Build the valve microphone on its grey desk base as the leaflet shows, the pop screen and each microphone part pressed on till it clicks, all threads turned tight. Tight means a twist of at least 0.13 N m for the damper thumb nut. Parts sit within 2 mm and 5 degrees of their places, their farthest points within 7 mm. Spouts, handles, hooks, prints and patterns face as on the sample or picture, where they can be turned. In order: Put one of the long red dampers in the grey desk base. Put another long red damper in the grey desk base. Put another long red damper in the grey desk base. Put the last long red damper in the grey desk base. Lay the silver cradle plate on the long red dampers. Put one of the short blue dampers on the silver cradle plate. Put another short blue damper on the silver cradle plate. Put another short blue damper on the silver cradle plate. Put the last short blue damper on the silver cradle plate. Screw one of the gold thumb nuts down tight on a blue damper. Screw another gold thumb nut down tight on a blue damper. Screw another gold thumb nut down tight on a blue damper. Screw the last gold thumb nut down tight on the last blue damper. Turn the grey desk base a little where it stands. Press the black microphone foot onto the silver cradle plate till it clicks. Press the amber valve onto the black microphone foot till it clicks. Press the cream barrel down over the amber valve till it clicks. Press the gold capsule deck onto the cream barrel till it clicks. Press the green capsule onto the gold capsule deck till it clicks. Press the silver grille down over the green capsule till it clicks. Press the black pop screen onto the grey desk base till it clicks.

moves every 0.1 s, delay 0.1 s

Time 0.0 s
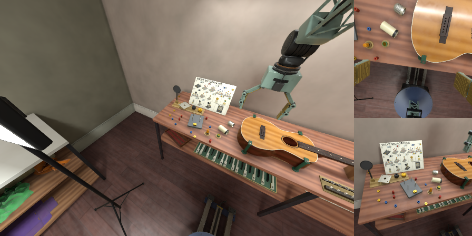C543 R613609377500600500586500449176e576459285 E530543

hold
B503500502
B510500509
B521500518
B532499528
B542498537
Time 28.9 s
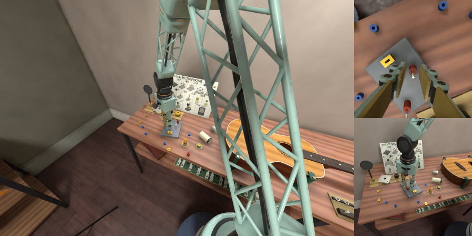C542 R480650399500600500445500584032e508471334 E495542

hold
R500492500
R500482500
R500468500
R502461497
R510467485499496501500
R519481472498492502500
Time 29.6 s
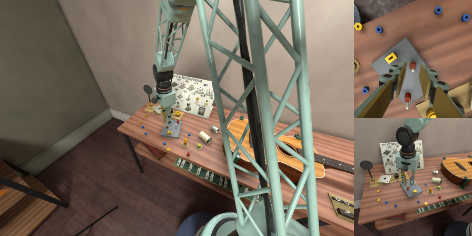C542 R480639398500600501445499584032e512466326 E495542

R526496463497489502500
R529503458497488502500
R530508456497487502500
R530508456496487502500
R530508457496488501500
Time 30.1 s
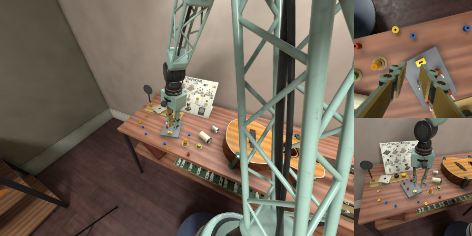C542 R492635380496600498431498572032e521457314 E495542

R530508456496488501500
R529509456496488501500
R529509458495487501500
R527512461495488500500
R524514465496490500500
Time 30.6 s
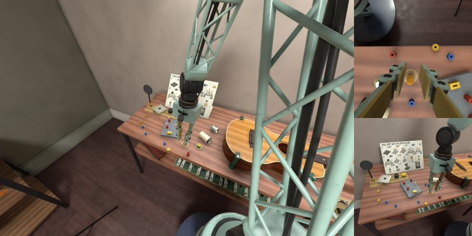C542 R507640357493599492416498555032e529453308 E495542

R516515476497494499500
R509514488498496499500
R503510496498498499500
R501506499
hold
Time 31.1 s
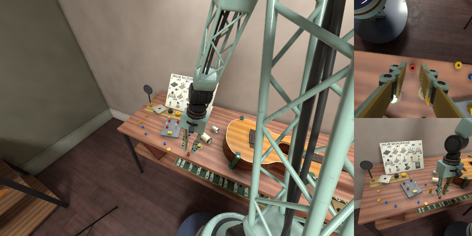C542 R515646346493599488411499546032e531454311 E495542

hold
R500500500
hold
hold
hold
R500508500
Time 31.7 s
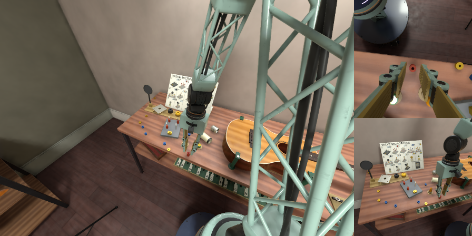C542 R514647346493599488411500546032e531455312 E495542

R500516500
R500520500
R501517500
R500510500
hold
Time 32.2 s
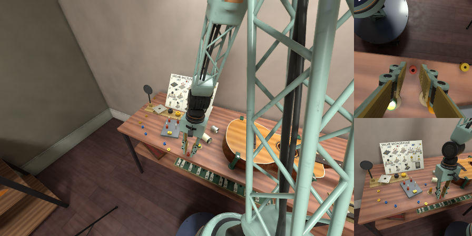C542 R515654346493599487411500546032e529459320 E495542

R500499499
hold
R500500500500500500468
hold
hold
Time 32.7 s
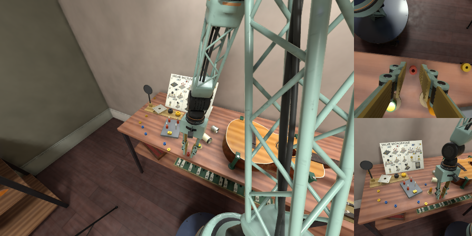C542 R515655346493599488411500546031e529459321 E495542

hold
hold
hold
hold
hold
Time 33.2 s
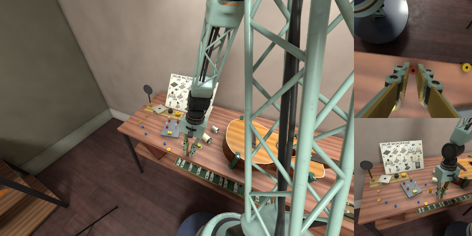C542 R515655346493599488411500546016e529459321 E495542

R500491500
R500479501
R497466508500499500500
R493461518500497500500
R487466533499495500500
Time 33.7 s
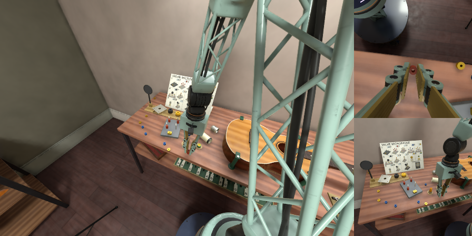C542 R514647347493599488411499545016e531455312 E495542

R483476545499493500500
R480485553499492500500
R479487554500492500500
R478489555501492501500
R479490554502492501500
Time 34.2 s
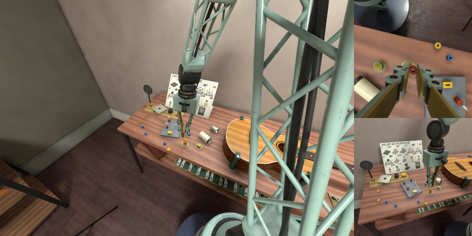C542 R506634369496599485406501534016e528456314 E495542

R480493552502493501500
R481496548502493501500
R486504535502495501500
R492511520502497501500
R496511508
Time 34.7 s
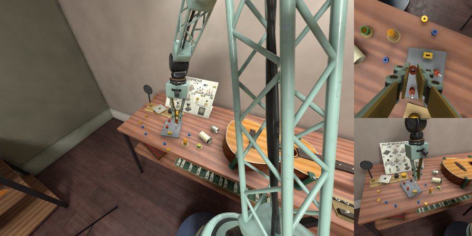C542 R497631394498599484402501522016e523464327 E495542

R498506503
R499502500
hold
R500501500
hold
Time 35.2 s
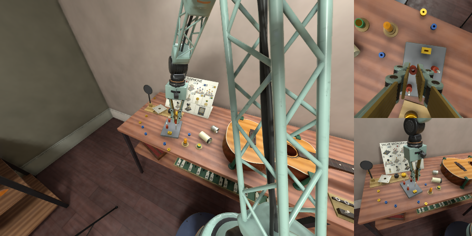C542 R496634396497599487402500521016e522465329 E495542

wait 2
R500504500
R500508501
R500514501
R500519500
R500526500
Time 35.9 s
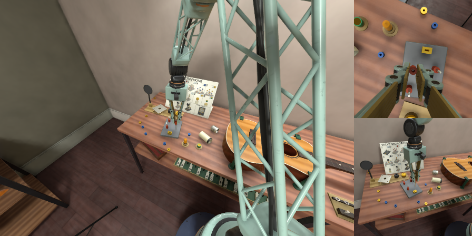C542 R496637396497599486402500521016e521467331 E495542

R500528500
R500523500
R500516499
R500507500
R500503500
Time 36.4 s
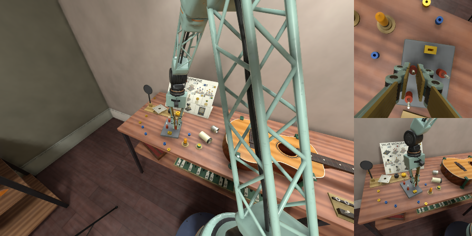C542 R496649396497599486402500521016e519472339 E495542

hold
hold
R500500500500500500516
hold
hold
hold
